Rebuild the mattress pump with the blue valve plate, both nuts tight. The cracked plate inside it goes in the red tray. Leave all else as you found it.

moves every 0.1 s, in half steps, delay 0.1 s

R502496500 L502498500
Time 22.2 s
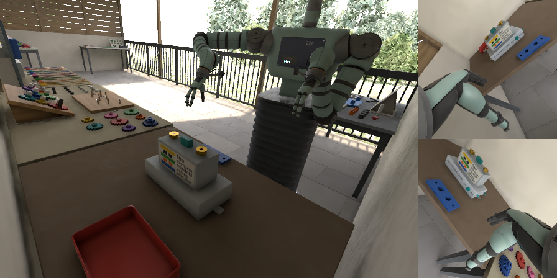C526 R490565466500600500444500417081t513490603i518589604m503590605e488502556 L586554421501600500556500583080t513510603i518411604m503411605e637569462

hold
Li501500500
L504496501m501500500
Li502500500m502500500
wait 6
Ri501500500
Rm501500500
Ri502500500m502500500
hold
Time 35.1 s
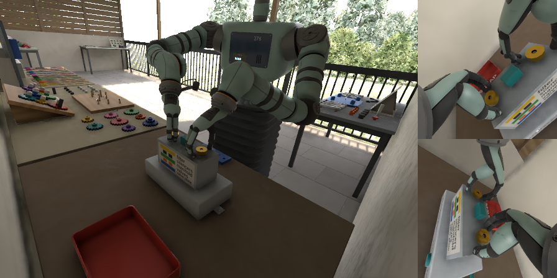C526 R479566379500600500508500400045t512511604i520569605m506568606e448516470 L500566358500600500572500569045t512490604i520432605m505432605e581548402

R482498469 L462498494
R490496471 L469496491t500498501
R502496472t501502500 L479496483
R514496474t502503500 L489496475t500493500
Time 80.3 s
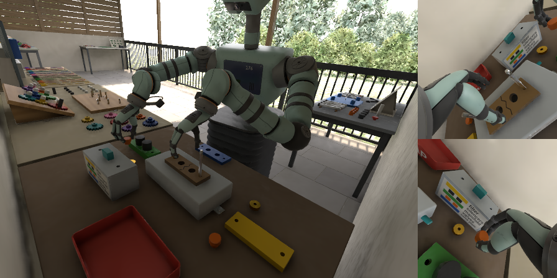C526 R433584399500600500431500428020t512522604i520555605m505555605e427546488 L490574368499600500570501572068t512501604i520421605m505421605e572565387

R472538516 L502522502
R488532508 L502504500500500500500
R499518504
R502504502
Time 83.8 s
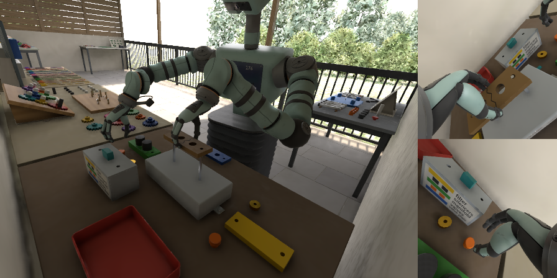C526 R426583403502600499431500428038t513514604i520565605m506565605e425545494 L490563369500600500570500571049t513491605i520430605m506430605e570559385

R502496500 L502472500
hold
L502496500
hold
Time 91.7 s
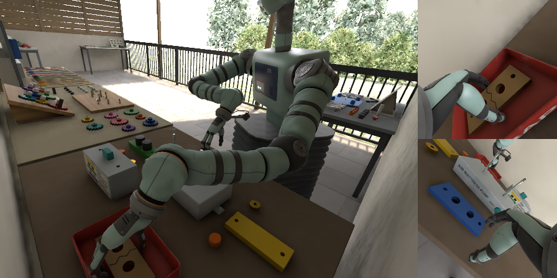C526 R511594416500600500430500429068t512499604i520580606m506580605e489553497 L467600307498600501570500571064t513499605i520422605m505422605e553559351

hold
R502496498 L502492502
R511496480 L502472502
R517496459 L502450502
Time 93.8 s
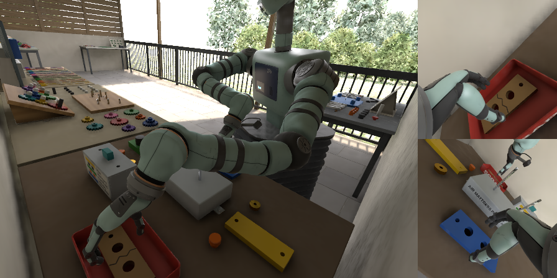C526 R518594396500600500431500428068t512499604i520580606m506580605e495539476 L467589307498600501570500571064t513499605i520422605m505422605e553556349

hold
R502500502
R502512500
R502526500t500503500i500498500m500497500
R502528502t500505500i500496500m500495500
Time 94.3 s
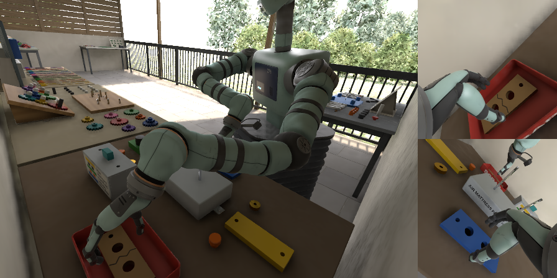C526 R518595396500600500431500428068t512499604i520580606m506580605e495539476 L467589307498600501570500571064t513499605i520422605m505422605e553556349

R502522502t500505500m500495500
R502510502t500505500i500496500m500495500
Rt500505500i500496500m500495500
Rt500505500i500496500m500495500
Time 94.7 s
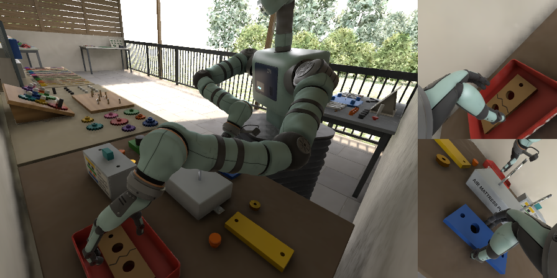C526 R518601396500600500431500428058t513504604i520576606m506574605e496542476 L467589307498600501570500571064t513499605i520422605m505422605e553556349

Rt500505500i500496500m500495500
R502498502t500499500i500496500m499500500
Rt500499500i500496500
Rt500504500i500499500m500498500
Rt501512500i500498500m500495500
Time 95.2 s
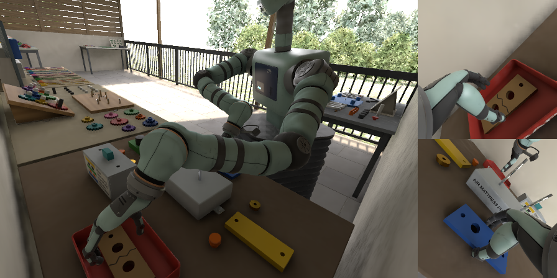C526 R518601396500600500431500428053t513506604i520570606m505571605e496543476 L467589307498600501570500571064t513499605i520422605m505422605e553556349

R502494502t501518499i499495500m500492499 L503494507
R502484502t501518498i499493499m500492498 L504490519500504500500
R502474502i499491499m500490498 L506486538500508500500
R502472502 L508478559500510500500
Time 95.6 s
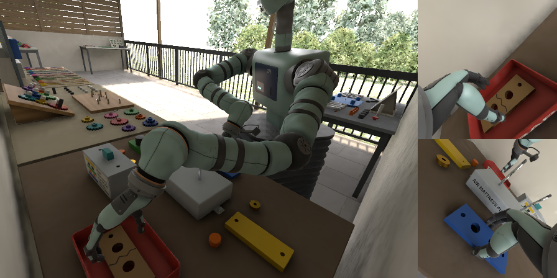C526 R518600396500600500431500428049t513509605i520571606m505571605e496542476 L467588308498600501571500570064t513499605i520422605m505422605e554557349

R502474502 L509474574500512500500
R502482502i500492500 L508472577500514500500
L509474572500514498500
L506480557500510498500
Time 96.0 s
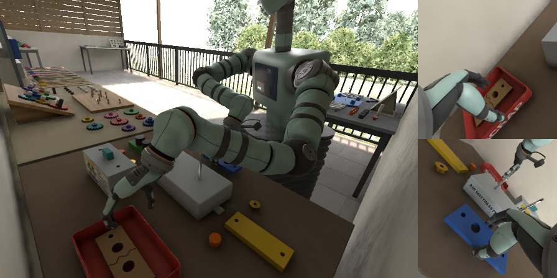C526 R518595396500600500431500428049t513509605i520570605m505570605e495540476 L468584322498600501577501564064t513499605i520422605m505422605e558561349

L504486540500506500500
L504492521
hold
hold
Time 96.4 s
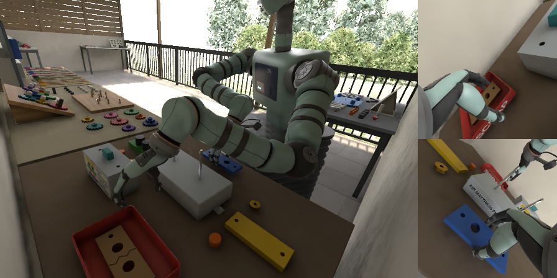C526 R518595396500600500431500428049t513509605i520570606m505570605e495540476 L469581331499600501580501560064t513499605i520422605m505422605e559562349

hold
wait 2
B501497506
B502492518
B504487530
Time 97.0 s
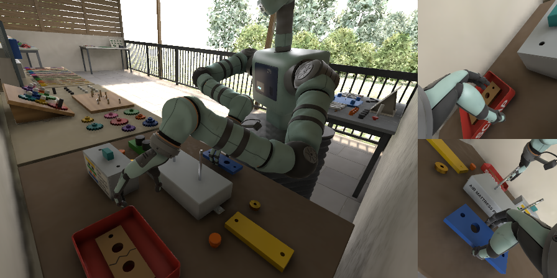C526 R518595396500600500431500428049t513509605i520570606m505570605e495540476 L470581330499600501580500560064t513499605i520422605m505422605e559562350

B506482541
B508477551
L499496504 B510474560
B511471567
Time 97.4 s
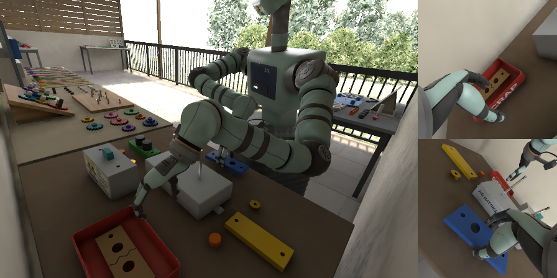C526 R523595394500600500440500420049t513509605i520570606m505570605e490540471 L483581323499600501572501570064t513499605i520422605m505422605e569562353

B511469572
B512468574
B512468575
B512468573
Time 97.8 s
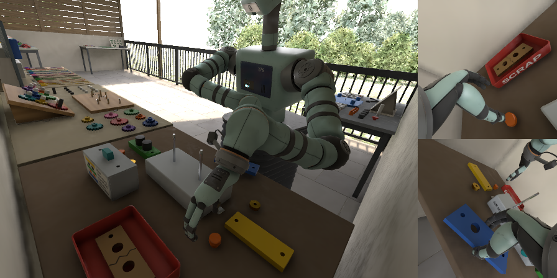C526 R533595393500600500459500409049t513509605i520570606m505570605e484540460 L508581315498600500555501583064t513499605i520422605m505422605e586562363

B511470569
B510472563
L502496502 B509476556
B507480547
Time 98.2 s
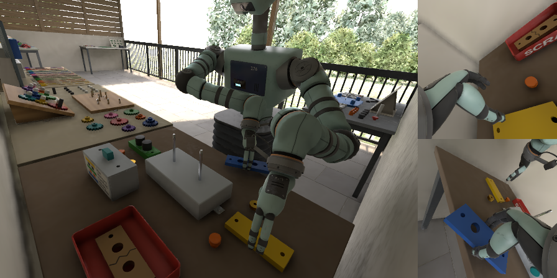C526 R542595393500600500479500402049t513509605i520570606m505570605e480540449 L535581312498600500536500593064t513499605i520422605m505422605e601562375

B505484536
B503489524
B502495511
hold
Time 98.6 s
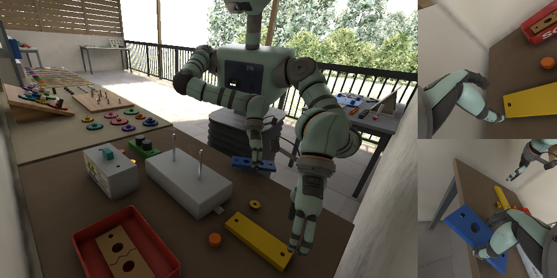C526 R546595394500600500491500400049t513509605i520570606m505570605e479540442 L549581313498600500525501597064t513499605i520422605m505422605e608562383

hold
hold
hold
R497472503 L478500507500508500500i500501500m500501500
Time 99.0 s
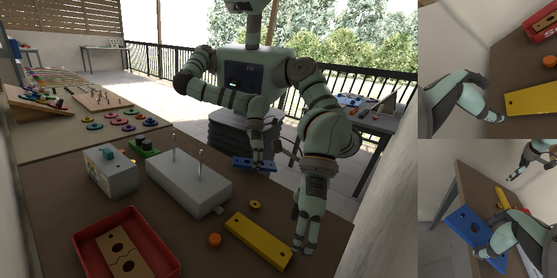C526 R547595394500600500491500400049t513509605i520570606m505570605e479540442 L550581313498600500525500597064t513499605i520422605m505422605e608562384

R494448501500502500500 L457506511500516500500t500494500i500507500m500507500
R483430494500506500500 L438512513498524500500t500489500i500512500m500512500
R470422489500510500500 L425516516498532498500t500489500i500511500m500512500
R452428483500516500500 L416516519498534498500t500492500i500505500m500505500
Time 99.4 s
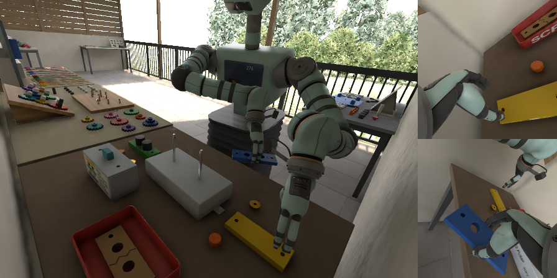C526 R545586393500600500489500401049t513509605i520570606m505570605e477534441 L541584315499600500536500593053t513494605i520429605m505428605e603563383

R438438476500522500500 L414518520500534500500t500497500i500503500m500503500
R423448469500526500500 L418518519500534500500t500501500i500501500m500501500
R414454463500530500500 L422516518500532500500t500497499i499503499m500504499
R410456462500532502500 L440510513498524500500t500499500i500501500m500501500
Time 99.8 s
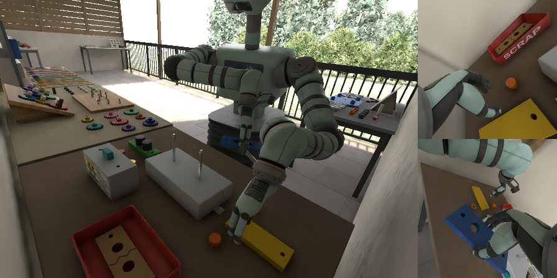C526 R532573388500600500474501404049t513509605i520570606m505570605e470526442 L523588318500600500559500581040t513488605i520435605m505435605e592563382

R410458462498532502500 L461504510498516502500t500495500i500502500m500502500
R412458462498530500500 L482502508500508502500t500499500i500499500m500499500
R412458462500530500500 Li500499500
R414458465500530502500 L500496502t500501500
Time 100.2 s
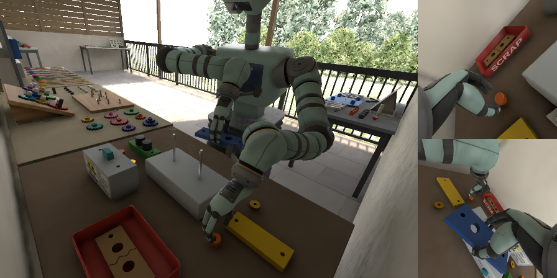C526 R511564378501600500451500413049t513509605i520570606m505570605e463519445 L513591320500600500569500572035t513485605i520437605m505437605e586562382

R419462468500528502500 L500494502500500500500t500501500
R436474474498522502500
R454490484498516500500
R473506492500510500500
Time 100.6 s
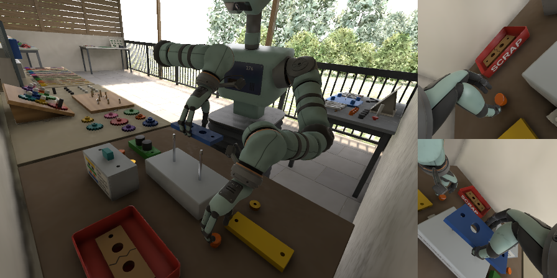C526 R494557371500600500435500424049t513509605i520570606m505570605e461515446 L513591320500600500569500572037t513485604i520435605m505436605e585562382

R488518497
R496512501
R499502504498502502500
hold
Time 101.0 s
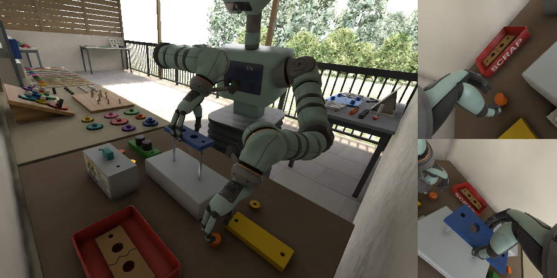C526 R490560369500600500431500427049t513509605i520570606m505570605e461517446 L513591320500600500569500572037t513486604i520435605m505436605e585562382

R501496504500500500500
hold
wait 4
L502498502
hold
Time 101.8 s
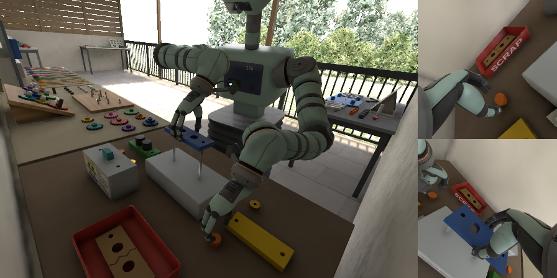C526 R491560369500600500431500428049t513509605i520570606m505570605e461517446 L513591320500600500569500572037t513486604i520435605m505436605e585562382

L502496502
hold
hold
R497502503498500498500 L495508503
R493510503497500495500 L493522505t500497500i500502500m500502500
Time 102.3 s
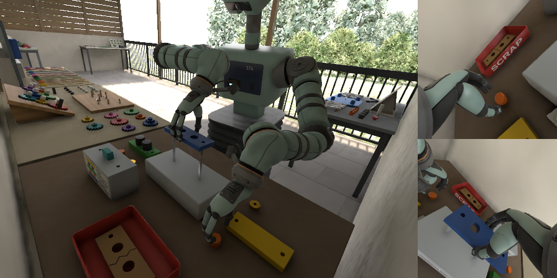C526 R491560369500600500431500428049t513509605i520570606m505570605e461517446 L513591319500600500569500572037t513486604i520435605m505436605e586562382

R495514503 L495526505t500495500i500505500m500505500
R497514503 L497522503t500495500
R501508504 L500512502t500495500i500505500m500504500
Lt500496500i500505500m500504500
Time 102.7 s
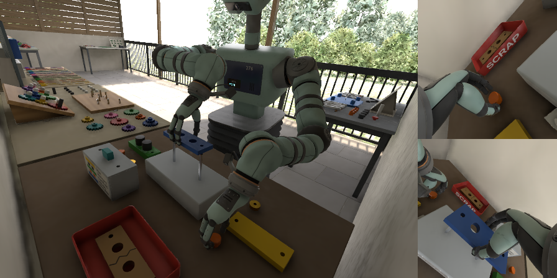C526 R490564369502600499431501428049t513509605i520570606m505570605e459519447 L512597320500600500569500572030t513482605i520439605m505439605e585564383

Lt500496500i500505500m500504500
Lt500496500i500505500m500504500
Lt500501500i500499500m500505500
Lt500498500i500501500m501500500
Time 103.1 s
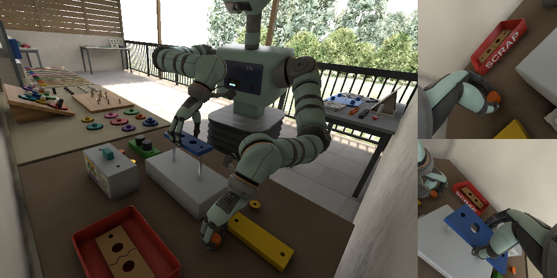C526 R490564369502600499431501428049t513509605i520570606m505570605e459520447 L512598319500600500569500572023t513479605i520444606m505443605e585564383

Lt501492498i499504499m500502499
Lt501486496i499507498m500504498
Lt501489497i499505498m500504498
Lt501489497i499506498m500505498
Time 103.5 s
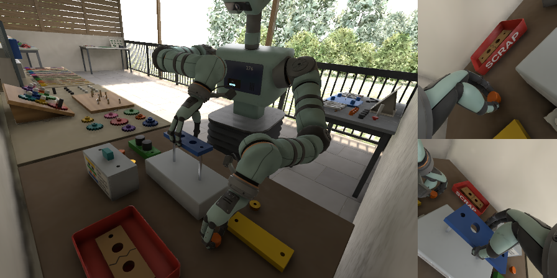C526 R490564369502600499431501428049t513509605i520570606m505570605e459520447 L512598319500600500569500572021t513478604i520444605m505444605e585564383

hold
Lt501488497
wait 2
R501500504
R501506504500498500500
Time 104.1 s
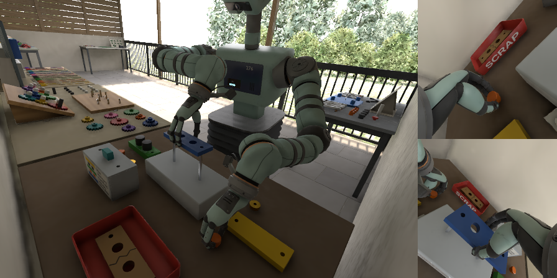C526 R490564369502600499431501428049t513509605i520570606m505570605e459520447 L512598319500600500569500572020t513477604i520444605m505444605e585564383

R503506503
R503502503
R501500506
R498498508
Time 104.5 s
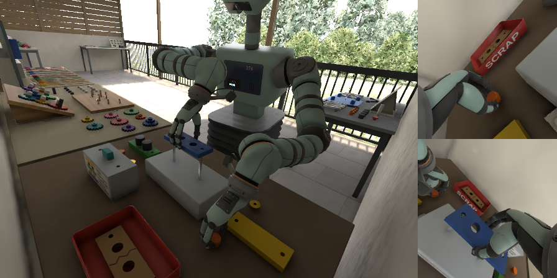C526 R490566369502600499431501427049t513509605i520571606m505570605e460521447 L512598319500600500569500572020t513477604i520444605m505444605e585564383

R497498505
R498498502
R500498502
R501498504
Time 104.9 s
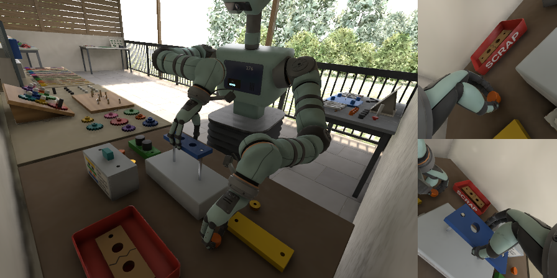C526 R490566369502600499431501427049t513509605i520571606m505570605e459521447 L512598320500600500569500572020t513477604i520444605m505444605e585564383

R501498504
Rt499516498
hold
hold
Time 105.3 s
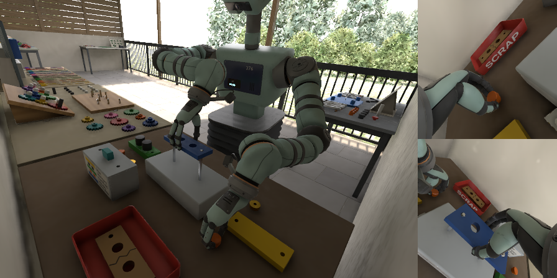C526 R490567369502600499431501427049t513509605i520571606m505570605e459521447 L512598319500600500569500572020t513477604i520444605m505444605e585564383

R499518504
R499544504
R501560504
R501568504
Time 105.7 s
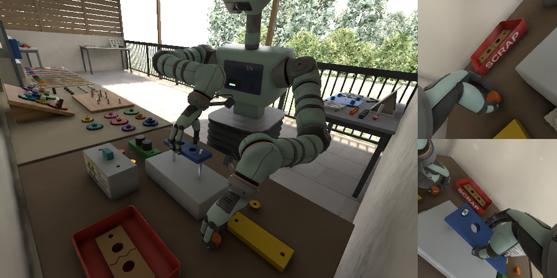C526 R490572369502600499431501427049t513509605i520571606m505570605e459524447 L512598320500600500569500572020t513477604i520444605m505444605e585564383

R500558502
R501542504t499512499i500494500m500493499
R501524504t500504500i500498500m500498500
R499508504t500499500i500501500m500501500
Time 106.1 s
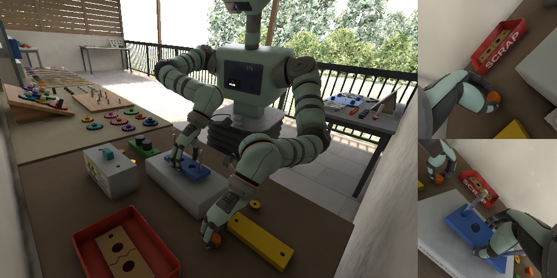C526 R490585369502600499431501427049t513509605i520571606m505571605e461532447 L512598319500600500569500572020t513477604i520444605m505444605e585564383

R499500504t500499500i500501500m500501500
Rt500498500i500502500m500502500
Rt500498500i500502500m500502500
R499492504t500494500i500506500m500505500
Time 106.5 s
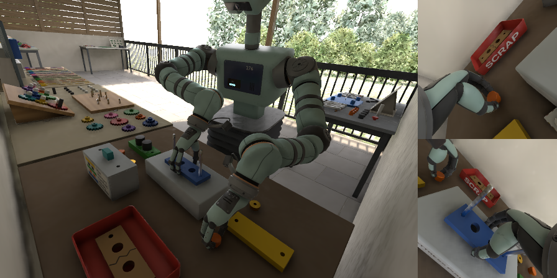C526 R490587369502600499431501427053t513507605i521573606m505573606e461533447 L512598320500600500569500572020t513477604i520444605m505444605e585564383

R499472504t500492500i500507500m500507500
R499450504i500505500 L499492504
R500426502 L501472504
R499410504 L501448504
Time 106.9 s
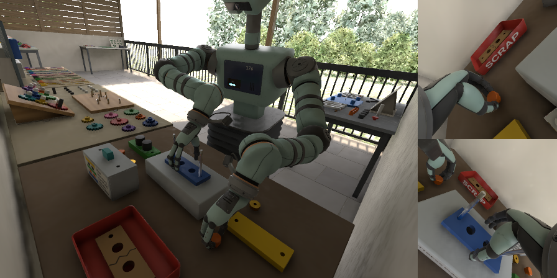C526 R490581369502600499431501427067t513500605i521579606m506579606e460530447 L512597320500600500569500572020t513477604i520444605m505444605e584564383

R492414508 L499422504
R485428513t500502500i499499500m500498500e487458505 L498406508
R469450520t500508500i499493500m500492500 L494406519
R453472527t500512500i500490500m500488500 L487412532
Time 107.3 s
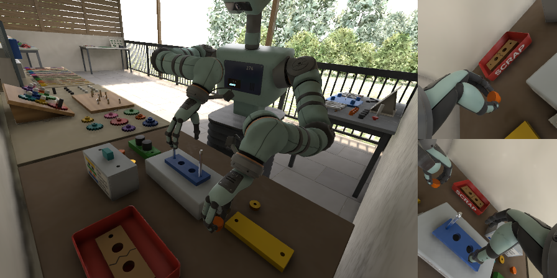C526 R488564370502600499431500427068t513499605i520580606m506580605e457520448 L512582320500600500569500572020t513477604i520444605m505444605e585559380

R437494535t499511500i500490500m500488500 L478424553t501487497m499506498
R423510545502502500500t499509500i500491500m500495500 L473436570t501485496i499507499m499507498
R416516549t500503500i500497500m500496500 L468444581i499508498m500507497
R414518549t500503500i500496500 L467450587t501484495i499509498m500508497
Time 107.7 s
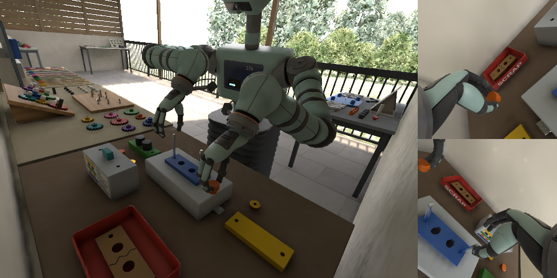C526 R475562377502600499431501428044t513511605i520568606m506567606e446519456 L508566330500600499569501572020t513477604i520444605m505444605e583555378

R414520549500500502500i500498499m500497499 L467456585502502500500
R414520549t500507499i500495499m500495499 L470462581
R414520549t500501500i500499500m500499500 L474476574t501490497i499505499m500504499
R414520549502502500500i500501500 L475490566i500503499m500502500
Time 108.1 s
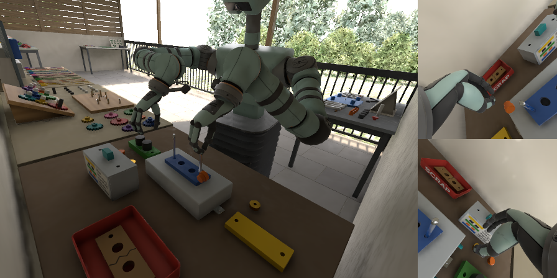C526 R456567387501600499431500428037t513514605i520564605m505564605e433523470 L501557348500600499569501572000t514464601i519452603m505451602e578553378

R430516538 L482502547t499508504i501499502m501499503
R467508519m500501500 L493502521t499507504i501499502m501499503
Li500500501m500501502
R504496499500500502500 Lt499500502i500504501m500504501
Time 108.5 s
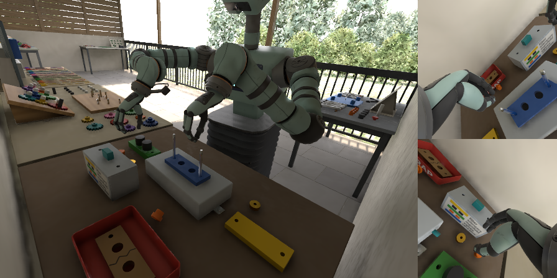C526 R441571395501600500430501428037t513514605i520565605m506564605e426525481 L497556358500600500569500572002t513467603i520452605m505451605e575553379

Lt500497501i500505500m500505500
Lt500496500i500505500m500505500
Lt500497499m500502499
Lt501491497i499505498m499504498
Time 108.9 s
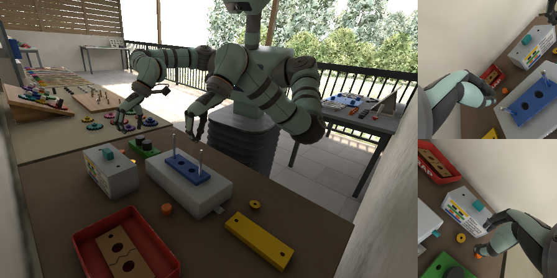C526 R441571395501600499430500428038t513514605i520565605m506564605e426525481 L497557358500600500570500572000t513466605i520456606m505456605e575553379

R502498502 Lt501487495i498507497m499506497
R492506508 L497502495500494500500t501492497i499503499m500502499
R476520515 L488512487500484500500t500507500i501491501m501490501
R460536524 L478520479500476500500t500520501i502482501m501483501
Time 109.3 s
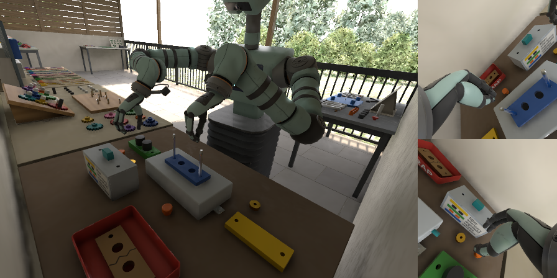C526 R441572396501600499430500428038t513514605i520565605m506564605e426526482 L497557357500600500568500573000t513463604i520458605m505458604e575553379

R446550531 L471526471500468500500t500522501i500480500m500480500
R447554529 L468532468500464500500i499485499
R456552525 L468534467498462500500i499492499m500492500
R471544518 L470532467498462502500
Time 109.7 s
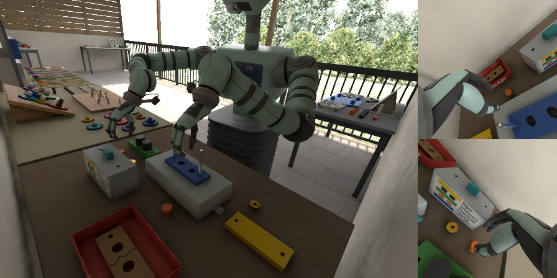C526 R430582401501600500430500428038t513514605i520565605m506564605e423531490 L490563351500600501550499587031t513482605i520439606m505438605e568553381

R488536510 L470534467498462502500t500502500
R497522503502500502500 L472540467498466500500
L477548473500470502500
L484560480500478502500
